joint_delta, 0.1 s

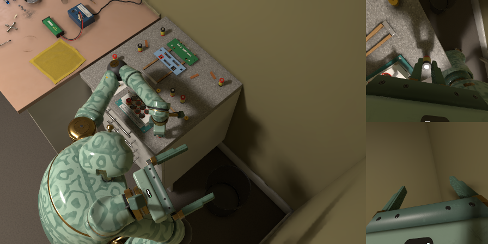R joints 170 10 -16 69 99 -164 -90, 350 -234 745, 99 3 10, 3 -100 -2, 110. L joints 107 50 -73 130 -129 128 7, 445 189 46, 1 0 -100, -47 -88 0, 22. Torso joints 123. Base. Camera 187 -447 1508, 22 39 -89, 90 -43 4

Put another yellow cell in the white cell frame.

R501500499500501500501500 L552525516492538537458494 B500500500
